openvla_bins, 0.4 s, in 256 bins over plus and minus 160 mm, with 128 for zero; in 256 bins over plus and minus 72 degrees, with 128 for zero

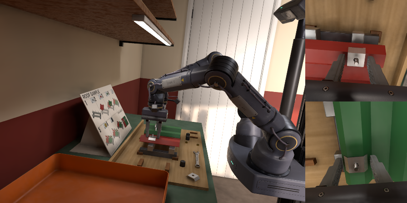R 34 127 1207, -9 98 19, -16 17 -97, 51. L 1 152 1011, -9 98 19, -98 -12 14, 41. Base. Camera 439, 9 -98 -19

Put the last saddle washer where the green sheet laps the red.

124 105 121 128 130 128 63 133 109 120 128 123 127 94 128 128 128
